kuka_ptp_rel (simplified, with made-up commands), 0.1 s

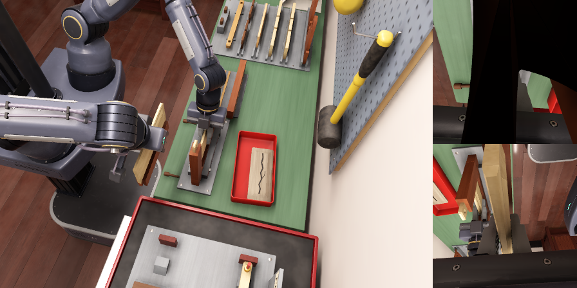R joints 44 15 54 98 -6 72 100, 417 -181 300, 0 44 -90, -100 -1 0, 14. L joints -10 52 14 88 -22 44 125, 504 -10 90, 0 -27 -96, 100 0 0, 14. Torso joints 529. Base. Camera 650 -565 972, -10 52 -85, 97 23 3

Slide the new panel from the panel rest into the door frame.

R: GRIP(0.1)
L: PTP_REL {A1 0.00, A2 0.10, A3 -0.06, A4 0.01, A5 -0.01, A6 -0.12, A7 -0.02}
L: GRIP(29.7)
